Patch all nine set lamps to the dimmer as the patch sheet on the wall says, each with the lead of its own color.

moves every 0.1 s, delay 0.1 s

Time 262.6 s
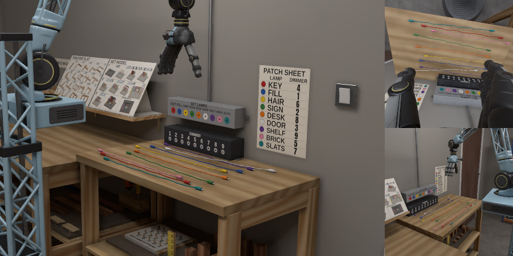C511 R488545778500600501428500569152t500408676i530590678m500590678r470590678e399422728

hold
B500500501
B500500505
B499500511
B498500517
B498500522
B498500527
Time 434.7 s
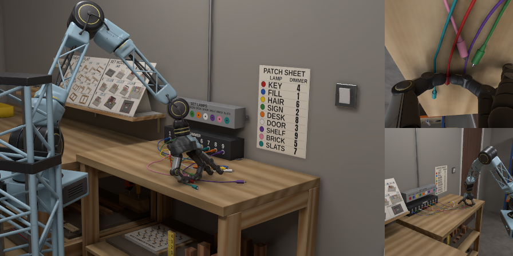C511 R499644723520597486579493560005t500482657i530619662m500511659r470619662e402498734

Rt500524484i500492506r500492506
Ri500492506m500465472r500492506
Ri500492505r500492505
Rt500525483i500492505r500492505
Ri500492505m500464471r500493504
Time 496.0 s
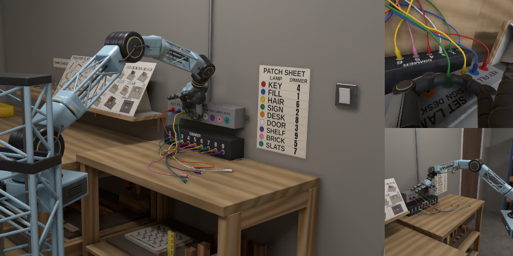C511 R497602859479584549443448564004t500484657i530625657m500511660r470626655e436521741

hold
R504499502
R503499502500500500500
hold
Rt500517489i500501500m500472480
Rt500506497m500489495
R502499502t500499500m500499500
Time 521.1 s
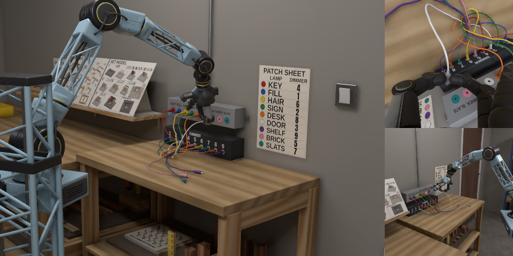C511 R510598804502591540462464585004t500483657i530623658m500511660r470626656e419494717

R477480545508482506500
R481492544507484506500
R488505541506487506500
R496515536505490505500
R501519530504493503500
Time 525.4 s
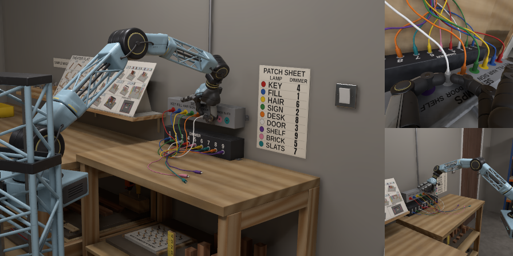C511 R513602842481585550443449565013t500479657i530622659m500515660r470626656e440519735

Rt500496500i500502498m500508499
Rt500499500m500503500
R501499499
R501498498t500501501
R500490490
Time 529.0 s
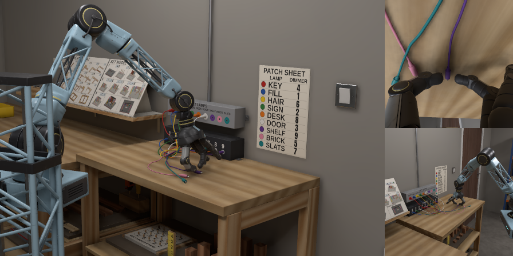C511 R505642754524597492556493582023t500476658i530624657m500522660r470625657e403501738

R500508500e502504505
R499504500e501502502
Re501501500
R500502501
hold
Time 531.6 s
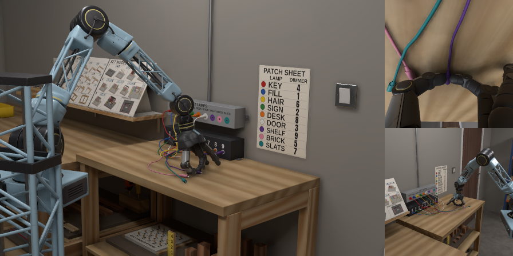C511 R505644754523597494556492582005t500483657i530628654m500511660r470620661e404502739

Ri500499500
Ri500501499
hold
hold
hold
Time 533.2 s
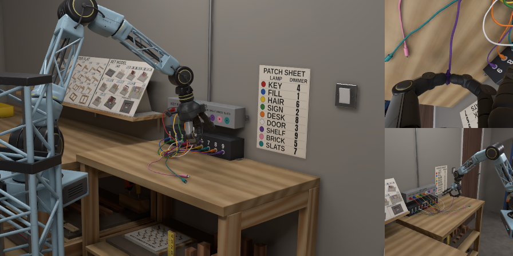C511 R506612773525596515521480596004t500483657i530627655m500511660r470626656e400488718

R502470551512469502500
R502471550512470503500
R503471550512469505500
R504473552511469506500e538519510
R505485550510472506500e541526518
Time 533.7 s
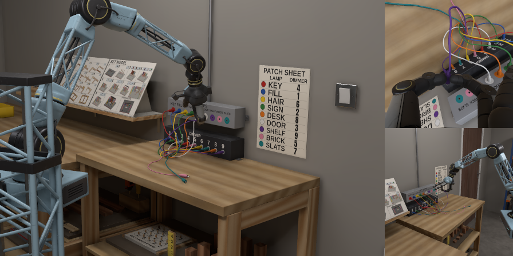C511 R507596801504591542468461586004t500483657i530627655m500511660r470626655e416492715

R504499547509475506500e542531521
R505512539507482505500
R506520531505488504500
R506517522503494503500
R508508514
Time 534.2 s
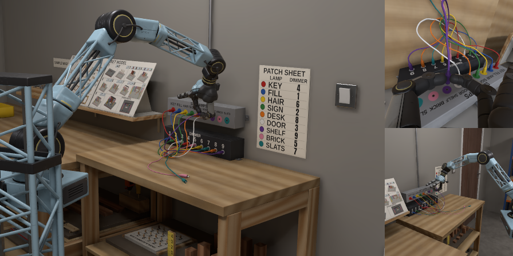C511 R510598822480585549444450565004t500483657i530627655m500511660r470626655e434507726

R507502507501500500500
R503501504
R501500501501500500500
R500499500
hold
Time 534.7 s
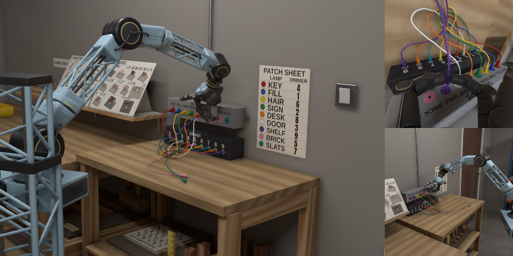C511 R512599825480584550444448564004t500483657i530627655m500511660r470626655e436509727

hold
R503504505
R508507509
R510509511
R508506509
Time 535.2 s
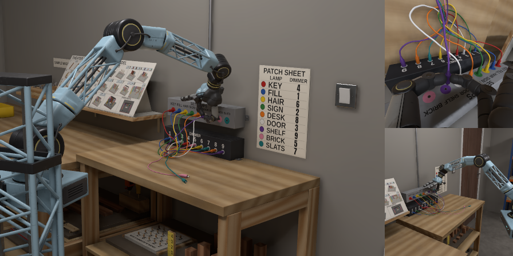C511 R515601828480584550443448564004t500483657i530627655m500511660r470626655e439513729

R507502507
R507501506
R506500505
R505499505
R505500505
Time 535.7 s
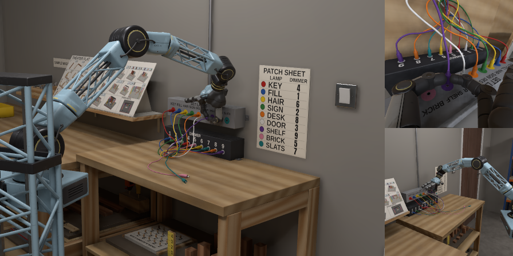C511 R518602831480584550443448564004t500483657i530627655m500511660r470626655e441517731

R507500505
R507499506
R508499507
R506500505
R505499504
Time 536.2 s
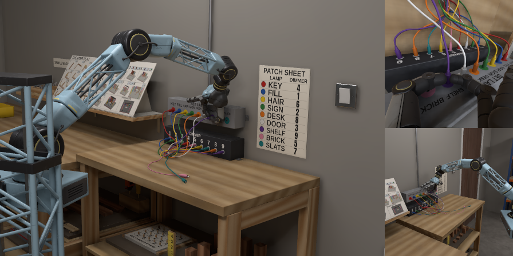C511 R520602833479584549443448564004t500483657i530627655m500511660r470626655e443520733

R504499503
R503499502
R502499502
R502499501
hold
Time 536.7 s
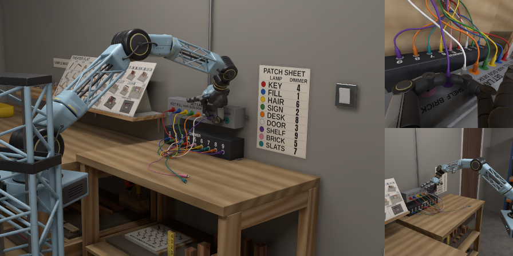C511 R520602833480584550443448564004t500484657i530627655m500511660r470626655e443519732

hold
Rt500512493i500500499m500480488
Rt500499500m500499500
R501499501i500501499m500500501
Rt500499500m500501500
Rt500499500
Rt500499500m500501500
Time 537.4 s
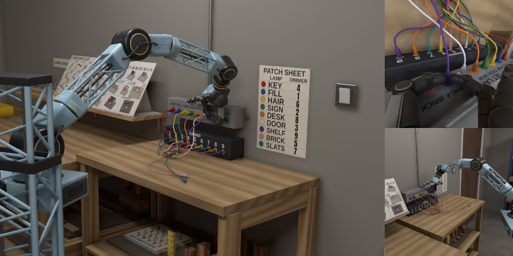C511 R520602833480584550443448564006t500482657i530624657m500512661r470626655e443519732

Rt500495500i500502498m500505500
R499500501t500491500i500501499m500511499r500499501
R500500500i500500499
Rt500497501i500499500m500505500
Rt500501501i500501499
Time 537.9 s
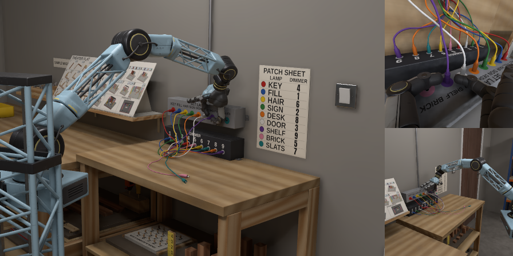C511 R520602833480584550443448564025t500474657i530622659m500522660r470625656e443520732

Ri500505496
R500495495i500505496
R500486487i500502498
R497485476498504499500
R491494465497510497500i500501499e470465484
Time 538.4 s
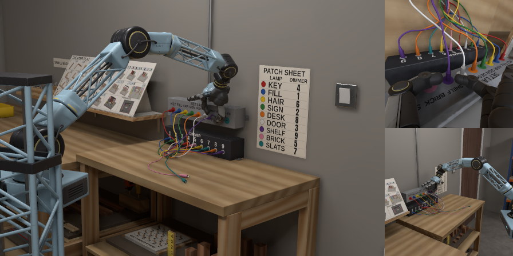C511 R520598827481585550445449566023t500476658i530623659m500522660r470625656e441514729

R485504458496514496500
R483509452494517495500
R483513448492519495500
R481515447492519495500
R481515447491519495500
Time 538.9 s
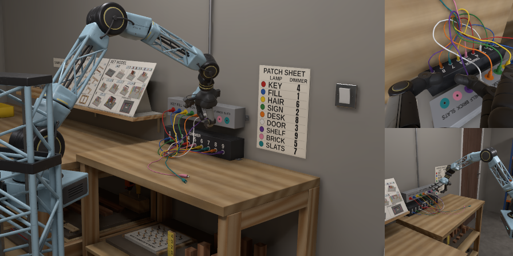C511 R511604802503590544466460585023t500476658i530624658m500522660r470625656e419494717

R481515446491520496500
R481515448491520497500e463483490
R482514448490520497500
R482515448490520498500
R482515447490520499500
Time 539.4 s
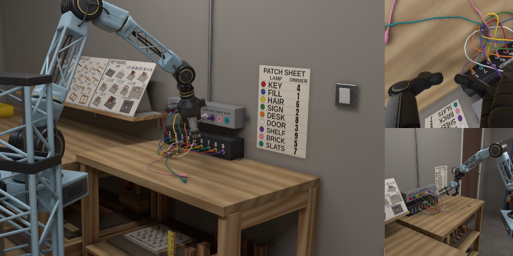C511 R502611775520594527495474596023t500476658i530624658m500522660r470625656e403486711

R483515447490519499500
R484515449490519500500
R484517451490519500500
R487523460492516500500e487504516
R490527471494511501500
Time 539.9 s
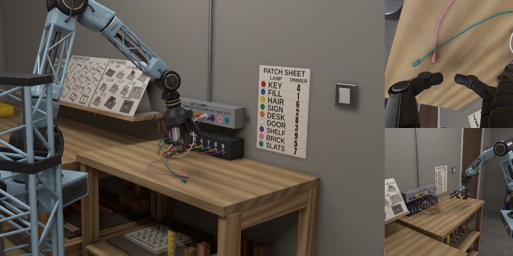C511 R491622745525597503532489594023t500476658i530624658m500522660r470625656e390483710

R495528483496506501500
R499525492497503500500
R500515498
hold
hold
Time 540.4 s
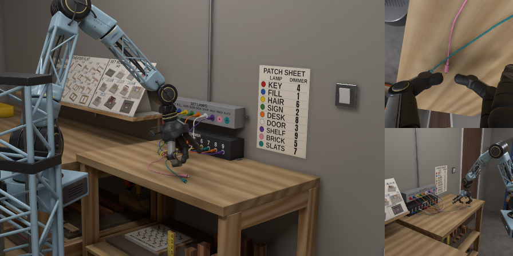C511 R490632741524597497538493592023t500476658i530624658m500522660r470625656e392486717

R500499500
R500502500500501500500
R502510499500504500500
R504517498501507501500
R504520499501506501500
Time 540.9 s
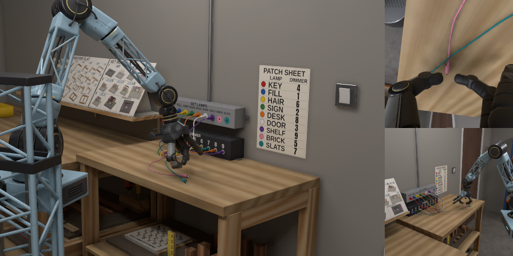C511 R490636740524597496543493590023t500476658i530624658m500522660r470625656e394488721

R502518499500503500500
R501514502500500500500
R501510505500497500500
R503504508500494500500
R504501511500492500500
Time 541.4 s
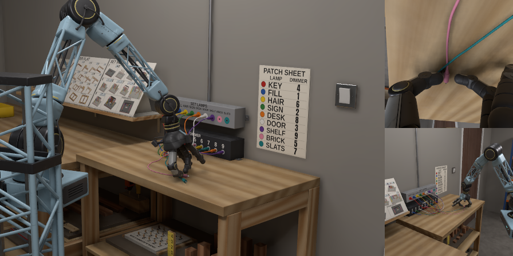C511 R492643742524597497541493591023t500476658i530624658m500522660r470625656e399491725

R504501511501492500500
R503503508501494500500
R501504502
R499505498
R499505498
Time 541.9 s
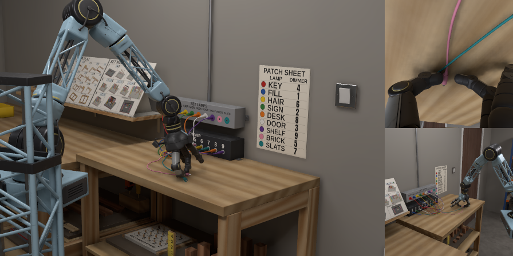C511 R493644745524597499533493594022t500477657i530624658m500522660r470625656e401492724

hold
hold
R499503497
R498503495t500498503
R498503495
Rt500495504
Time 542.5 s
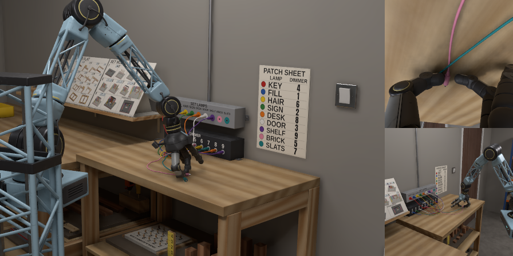C511 R493644744524597499533493594019t500480656i530624658m500522660r470625656e402491724

Rt500494504
Rt500493505
Rt500492505
hold
R500503499t500491505
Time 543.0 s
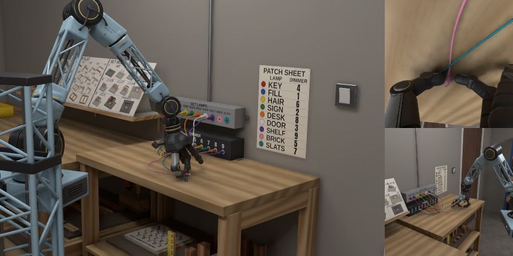C511 R493644744524597499533493594019t500480656i530624658m500522660r470625656e401491724

R500503500t500490506
R500503500
Rt500490506
hold
hold
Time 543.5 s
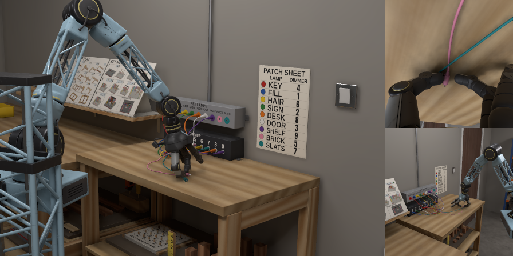C511 R493644744524597499533493594022t500477657i530624658m500522660r470625656e401491724

Rt500500502i500501499m500496500
Rt500504501m500495500
Rm500495500
Rt500503501m500495500
Rt500497501m500495500
R500503502m500495500
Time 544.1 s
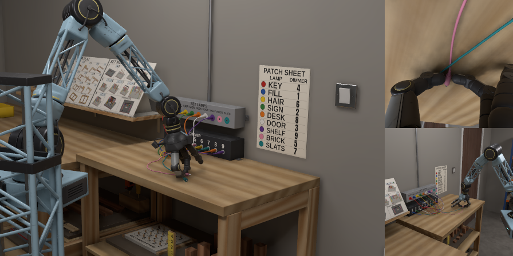C511 R492644744524597499533493594013t500480657i530623659m500516660r470625656e401491724

Rm500495500
Rm500495500
R499503500m500495500
Rt500504500m500494496r500499501
Rt500514495i500499501m500480487r500494505
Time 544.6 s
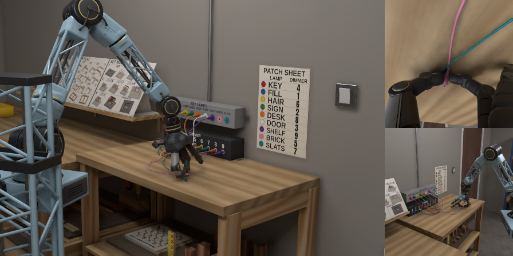C511 R493644744524597499533493594008t500478656i530623659m500509661r470625656e401491724

Rt500522488i500495504m500470475r500493506
R500503500t500524486i500491507m500467472r500492506
Rt500524486i500492507m500466472r500492506
Ri500492506r500492506
Rt500524485i500492506m500465471r500492505
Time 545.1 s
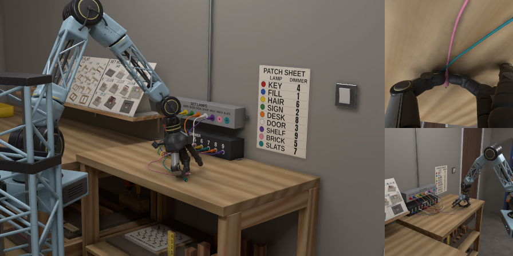C511 R492644744524597499533493594004t500481657i530616664m500508660r470616664e402491724

Rt500525485r500492505
Rm500464469r500492505
Rt500525484r500492505
Rr500492505
Rr500492504
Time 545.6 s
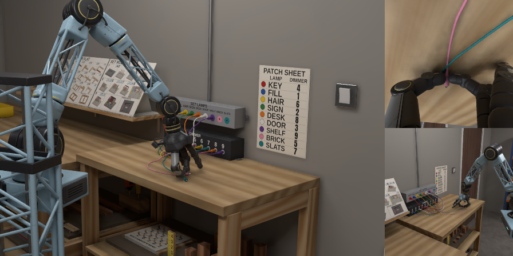C511 R492644744524597500534492594003t500482657i530612667m500508661r470602673e402491723

hold
hold
Rt500524485i500496502m500465471
Rt500515492i500502498m500479484r500510495
Rt500501499i500505496m500501496r500517491
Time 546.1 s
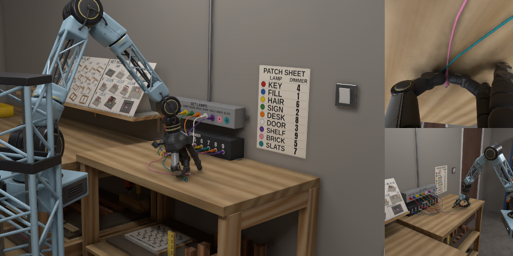C511 R492644744524597500533492594003t500482658i530611668m500508661r470598675e402491723

Rt500494501i500511491m500513499r500521487
Rm500515500r500516489
Rt500493502i500510492m500513501r500511491
Rt500493503i500506495m500505501r500508493
Rt500493503i500505495m500500501
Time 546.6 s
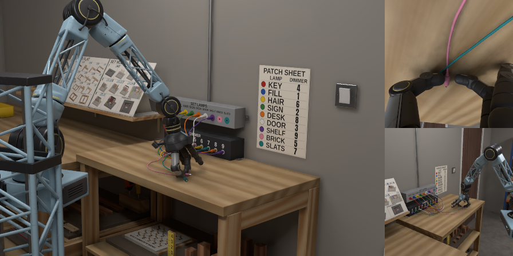C511 R493644744524597499533492594020t500479656i530620662m500523660r470621661e402491723

Rt500493503i500505496m500498500
R501502498t500492504r500504496
R502502497t500493505
Rt500493505
R501503498r500504496
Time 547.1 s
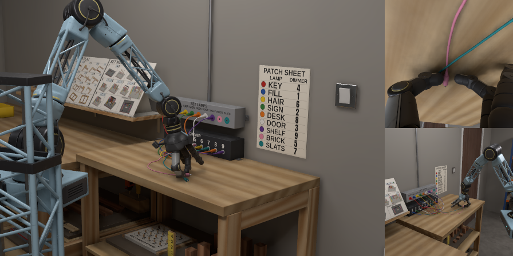C511 R493644744524597499534493594022t500476656i530623658m500522660r470622660e402491724

Rt500494505
hold
R501503499t500494505
R500503500t500494505
R500503500t500494505
hold
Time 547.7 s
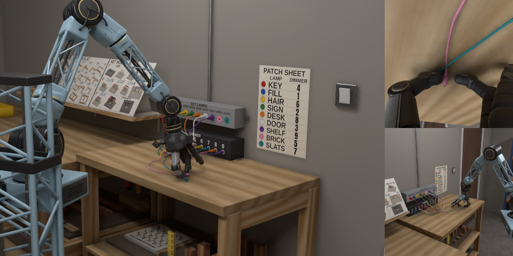C511 R493643744524597499533493594023t500475658i530623658m500522660r470622660e402492724

hold
R500504499t500501501m500497500r500503497
Rt500504500m500495500
Rt500505500m500495500
Rt500499500m500495500
Rm500495500
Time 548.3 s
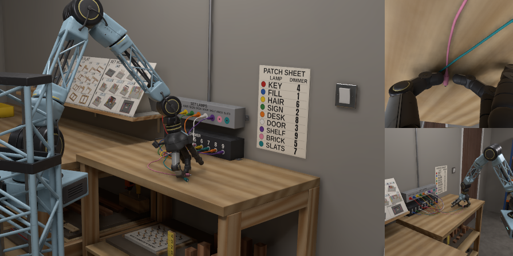C511 R493644744524597499533493594016t500477657i530623658m500517660r470621660e402492724

R500503502m500495500
Rt500499501m500495500
Rm500495500
Rm500495500
Rm500495500
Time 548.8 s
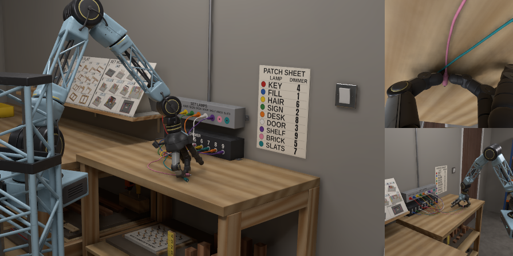C511 R493644744524597499533493594010t500476657i530623658m500509660r470621660e402492724

Rm500495500
Rt500502501m500498500
R500503500t500505500i500500499m500495497r500503498
Rt500506500i500499501r500502499
R500503500t500506499m500495497
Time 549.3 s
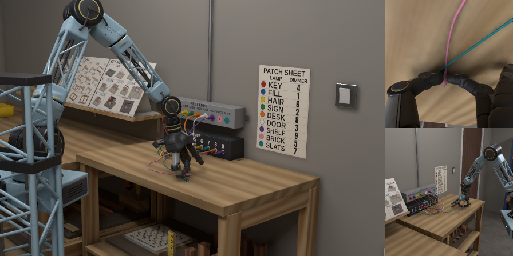C511 R493644744524597499533493594005t500477657i530621661m500505660r470622659e402492724

Rt500506499i500500499m500494497r500499501
Ri500499500m500493496r500498502
Rt500507498i500498501m500492496r500498502
Ri500496503m500491495
hold
Rt500508497i500496503m500490494r500499501
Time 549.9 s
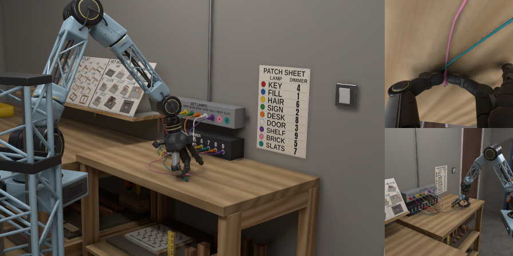C511 R493644744524597499533493594005t500477657i530618662m500506660r470620662e402492724

hold
Rt500509497i500497502m500488493
hold
Rt500510496i500498502m500487492r500499501
Rt500511496i500498502m500486491
R501501501503499499500
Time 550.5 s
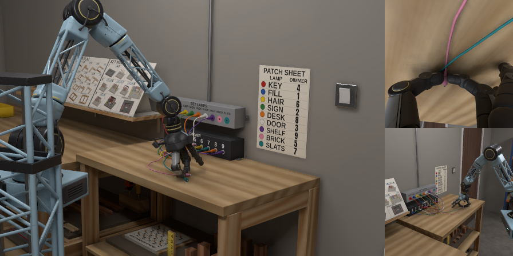C511 R493644744524597499533493594005t500478657i530614665m500506660r470619662e402492724

R503496503508498497500t500512495i500497502m500484490r500499501
R505494504510496497500
R506500505506495498500t500513494i500498501m500482488r500499501
R506505506502495499500
R504505504501497500500t500514493i500499501m500480487r500499501
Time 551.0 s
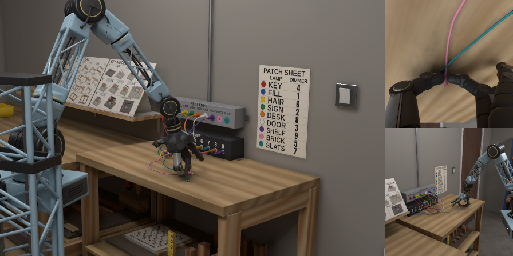C511 R495643746527596510527483595004t500479658i530611667m500506661r470617663e407489715

hold
R501503501i500498501m500478486r500498501
Rt500515492m500477484
Rt500514493m500479485
Rt500509495i500506496m500491491r500504497
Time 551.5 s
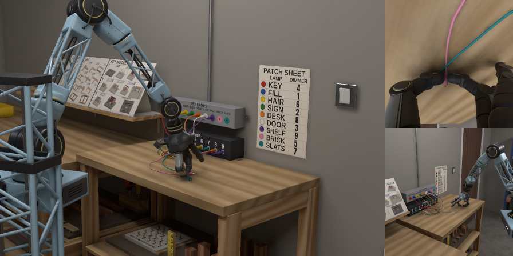C511 R496643747527596511525482595004t500479658i530608669m500506662r470615665e407489715

Rt500501499i500512492m500507497r500508494
Rt500497500i500515489m500515499r500509493
Rt500496501m500515500
Rt500495502
Rm500504501
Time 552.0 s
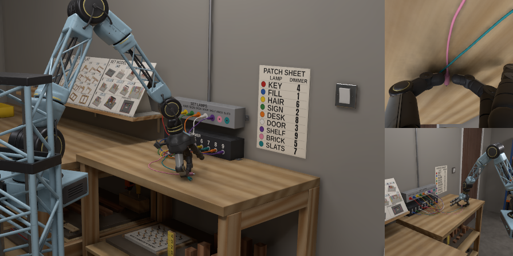C511 R496643747527596511525482595018t500479657i530624658m500520660r470623658e408489715

Rt500495502
R500502499499500500500m500499500
R500503499496500501500t500495503
R499504500494500502500
R499504499493500502500e492509523
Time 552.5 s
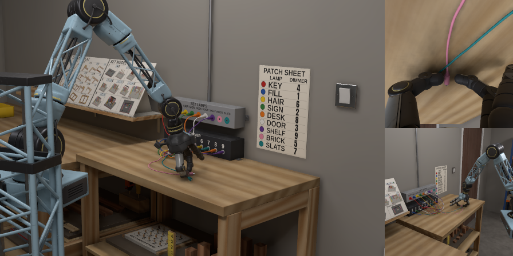C511 R496643747526596507525486596021t500477656i530624657m500522660r470623658e406490719

R499504499494500501500t500495504
hold
hold
Rt500495504
hold
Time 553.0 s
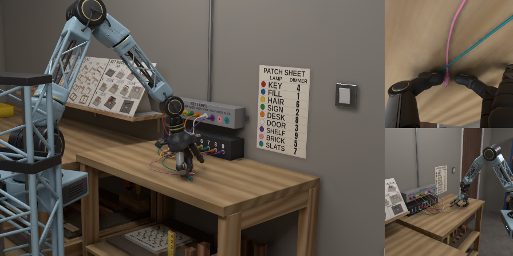C511 R496644747524597501525492596022t500477657i530624657m500522660r470623658e404492724

R500503498t500494505
R501504496
R502504495
hold
Rt500493505
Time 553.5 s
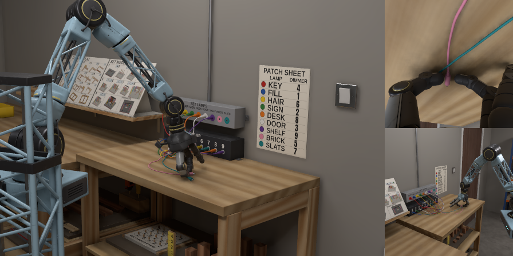C511 R496644746524597501525493596021t500477657i530624657m500522660r470623658e405492724

hold
hold
R500503499t500492506
R500502500
R500503500
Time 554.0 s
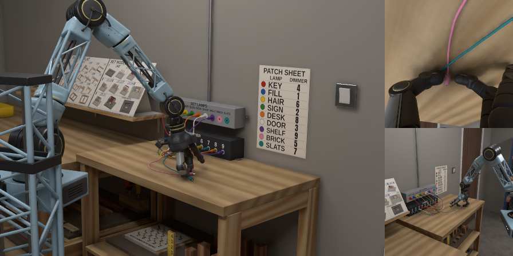C511 R496643747524597501525493596022t500476658i530624657m500522660r470623658e404492724

Rt500492505
hold
Rt500493504
Rt500498502m500498500
Rt500504500m500495500
Rm500495500
Rt500504500m500495500
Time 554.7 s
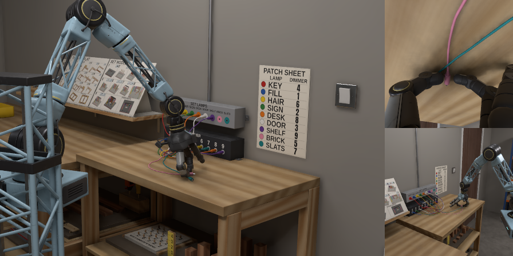C511 R496644746524597501525493596016t500478658i530624657m500518660r470623658e404492724

R500503502t500498500m500495500
R500503502m500495500
Rm500495500
Rm500495500
Rm500495500
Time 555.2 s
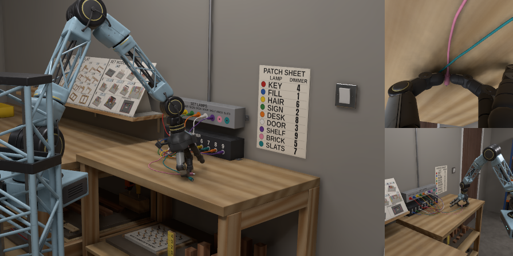C511 R496644747524597501525493596010t500477656i530624657m500511660r470623658e405492724

Rt500501501m500499499
Rt500505500i500499501m500495497r500499500
R500502500i500497502m500495497r500498501
Rt500505499i500496503m500494497r500498501
Rt500506499i500497503m500494497r500501499
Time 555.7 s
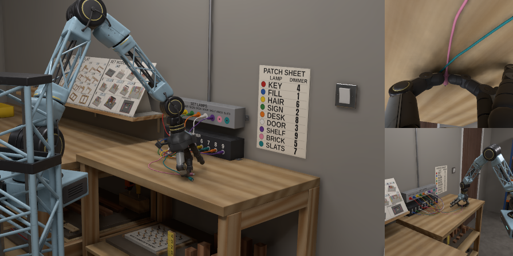C511 R496644746524597501525493597006t500479657i530621660m500508659r470617664e405492724

Ri500495504m500493496r500503498
Rt500507498i500494504m500492496
Ri500496503m500491495r500502498
Rt500508498i500497502m500490495
Rt500508497m500489494r500499501
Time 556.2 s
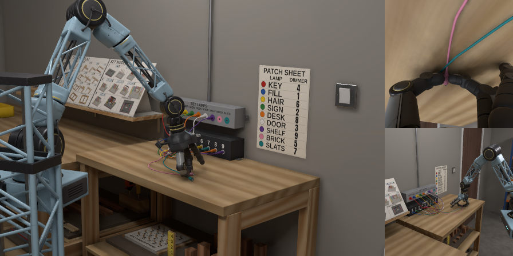C511 R496644746524597501525493596005t500479657i530615664m500508659r470618662e405492724

Rt500509497m500488494r500496503
Rt500509496i500498501m500487493r500496503
Rt500510496i500498502m500486492r500499501
Rm500485491r500498501
hold
